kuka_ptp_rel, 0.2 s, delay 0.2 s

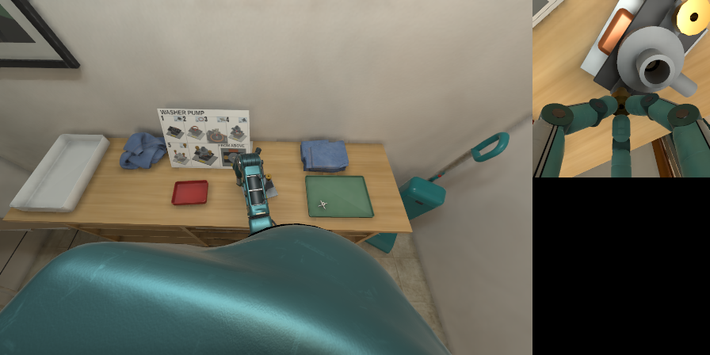R joints -35 16 87 10 -65 165, 443 282 119, -1 1 -100, -65 -76 0, 11, tips 0 -13 152, 12 7 152, -12 7 152. Torso joints 827. Base. Camera 90 28 885, 46 21 -87, 41 -91 0

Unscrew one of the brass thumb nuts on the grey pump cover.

PTP_REL {A1 3.43, A2 2.91, A3 -4.41, A4 14.65, A5 -9.30, A6 -26.25}
GRIP(10.9)
